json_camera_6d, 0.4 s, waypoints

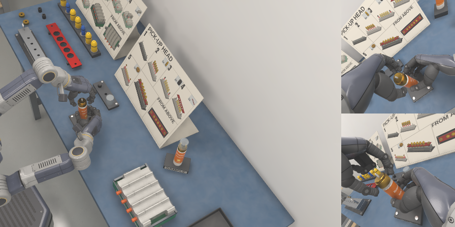R -345 -10 1575, -57 -53 63, 82 -40 41, 28, tips 15 25 124, 21 68 125, 5 69 125, -13 67 122, -28 65 109. L -340 -45 1530, -15 57 81, -90 27 -35, 42, tips 15 -18 124, 24 -75 125, 7 -75 125, -10 -40 66, -22 -39 60. Base. Camera 2268, 14 -56 -82
{"right": {"position": [-0.345, -0.010, 1.575], "rotation": [-0.031, -0.747, -0.664, 0.821, -0.398, 0.409], "gripper": 0.028, "thumb": [0.015, 0.025, 0.124], "index": [0.021, 0.068, 0.125], "middle": [0.005, 0.069, 0.125], "ring": [-0.013, 0.067, 0.122], "little": [-0.028, 0.065, 0.109]}, "left": {"position": [-0.340, -0.045, 1.530], "rotation": [0.413, 0.779, -0.472, -0.899, 0.265, -0.349], "gripper": 0.042, "thumb": [0.015, -0.018, 0.124], "index": [0.024, -0.075, 0.125], "middle": [0.007, -0.075, 0.125], "ring": [-0.010, -0.040, 0.066], "little": [-0.022, -0.039, 0.060]}, "base": [0.000, 0.000, 0.000]}

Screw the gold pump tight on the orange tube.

{"right": {"position": [-0.345, -0.009, 1.576], "rotation": [-0.029, -0.747, -0.664, 0.821, -0.396, 0.410], "gripper": 0.013, "thumb": [0.015, 0.045, 0.118], "index": [0.020, 0.057, 0.122], "middle": [0.004, 0.062, 0.123], "ring": [-0.012, 0.063, 0.121], "little": [-0.028, 0.065, 0.109]}, "left": {"position": [-0.339, -0.045, 1.530], "rotation": [0.953, 0.300, -0.042, -0.268, 0.770, -0.579], "gripper": 0.041, "thumb": [0.015, -0.021, 0.124], "index": [0.024, -0.073, 0.125], "middle": [0.007, -0.072, 0.125], "ring": [-0.010, -0.040, 0.066], "little": [-0.021, -0.039, 0.060]}, "base": [0.000, 0.000, 0.000]}
